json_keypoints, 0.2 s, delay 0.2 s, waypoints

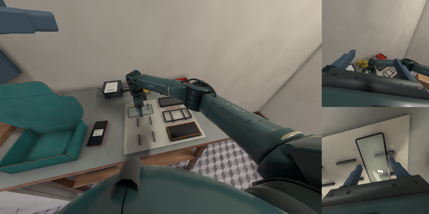R 573 0 25, 0 0 -100, 100 0 0, 79. L 354 135 482, 78 -61 -14, -63 -75 -20, 110. Base. Head -13 45. Camera 109 -19 489, 69 -16 -70, -23 -97 0
{"right": {"points": [573.3, -0.3, 144.8, 523.3, -0.1, 25.0, 622.6, 0.1, 24.7]}, "left": {"points": [260.8, 208.4, 498.7, 313.1, 85.8, 469.2, 394.9, 183.4, 495.1]}, "base": [0.0, 0.0, 0.000], "head": [-0.229, 0.780]}

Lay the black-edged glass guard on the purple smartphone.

{"right": {"points": [573.6, 0.2, 136.5, 523.6, 0.6, 16.6, 623.0, 0.6, 16.3]}, "base": [0.5, 0.0, 0.000]}
